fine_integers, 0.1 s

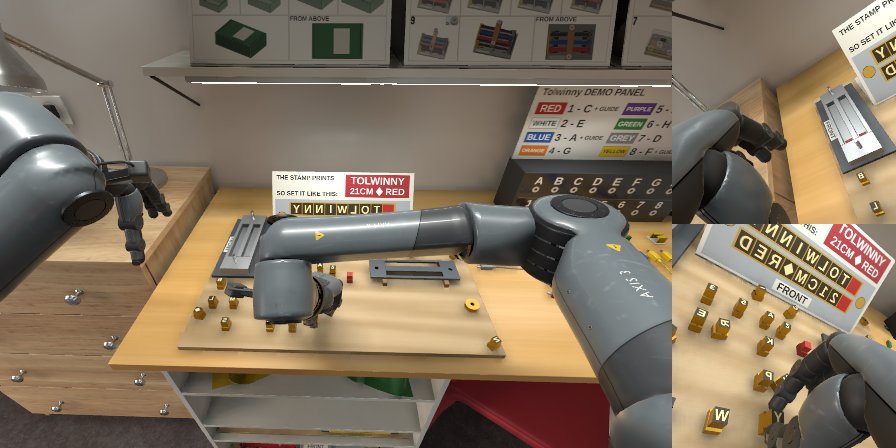R 492 -44 929, 1 0 -100, 82 -57 1, 1, tips 17 35 123, 25 59 125, 6 44 75, -13 40 66. L 570 208 1112, 0 0 -100, -100 0 0, 96, tips 17 13 122, 29 -106 123, 6 -107 125, -18 -107 121. Base. Head -11 38. Camera 136 -16 1423, 78 -15 -61, -19 -98 0
49187,-4406,92943,27733,14604,185,69,1670,3462,12332,2462,5941,12468,560,4421,7455,-1311,4023,6640,56981,20813,111200,22194,-22222,-19,9600,1684,1262,12196,2906,-10596,12349,560,-10688,12460,-1799,-10703,12098,0,0,0,-1868,6557

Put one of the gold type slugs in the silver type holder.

48481,-5995,94727,28727,12652,67,51,1770,4662,11932,2368,4826,12013,560,4417,7208,-1310,4021,6371,56921,20805,111247,22198,-22226,-13,9600,1684,1262,12196,2906,-10596,12349,560,-10688,12460,-1799,-10703,12098,0,0,0,-1868,6557
